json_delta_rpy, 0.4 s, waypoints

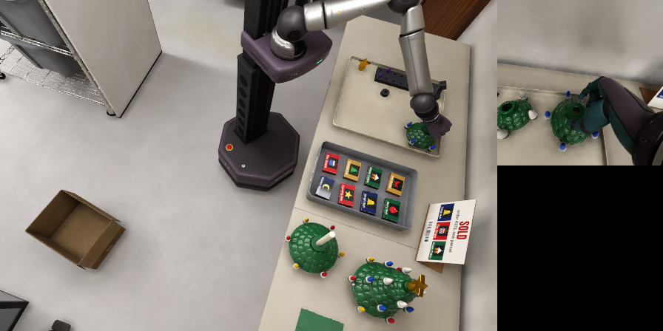R 608 358 934, -13 40 -91, 95 31 1, 32, tips 15 14 124, 15 79 126, 6 43 74, -10 40 66, -22 40 59. Base. Camera 666 -672 1953, -31 28 -91, 58 81 5

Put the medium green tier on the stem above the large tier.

{"arm": {"position": {"x": -2.7, "y": -0.7, "z": -18.1}, "grip": 0.21, "thumb": {"thumb_x": 0.1, "thumb_y": 7.6, "thumb_z": 0.0}, "index": {"index_x": 0.0, "index_y": -8.5, "index_z": 0.0}, "middle": {"middle_x": 0.0, "middle_y": 0.0, "middle_z": 0.1}, "ring": {"ring_x": 0.0, "ring_y": 0.4, "ring_z": -0.3}, "little": {"little_x": 0.4, "little_y": 0.0, "little_z": -0.6}}, "base": {"forward": 0.0, "left": -0.1, "turn_left": 0.0}}
